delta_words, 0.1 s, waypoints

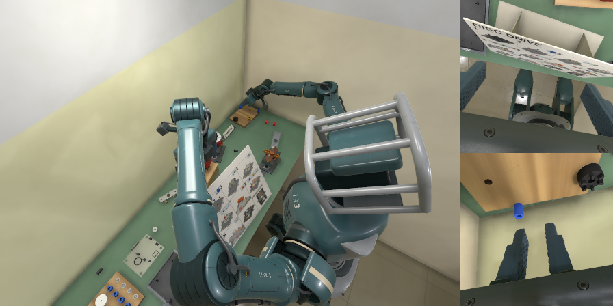R 72 861 1013, -51 79 34, -56 0 -83, 21. L -92 526 345, 0 100 0, 55 0 84, 110. Base. Camera 958, -1 80 60, 100 1 0

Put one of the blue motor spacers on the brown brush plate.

R left 13 down 23 away 40 tipaway 3 cw 10 tipleft 3 L right 0 B500500500
